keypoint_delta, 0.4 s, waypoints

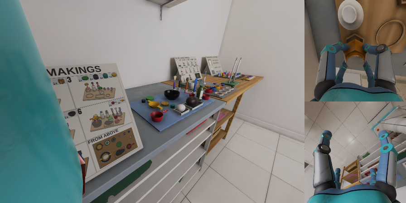R 505 -61 -174, 0 100 0, -64 0 77, 126, tips 0 -73 123, 72 0 123, 0 72 123, -72 0 123. L -589 189 422, 2 100 2, 100 -2 7, 47, tips 0 30 122, 30 0 122, 0 -30 122, -30 0 122. Base. Head 50 25. Camera 293, 0 42 91, 100 0 0

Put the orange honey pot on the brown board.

R500500500t500500500m500500500r500500500 L499540499488499501517499503t500484494i477502491m499523491r524502490 B500500500
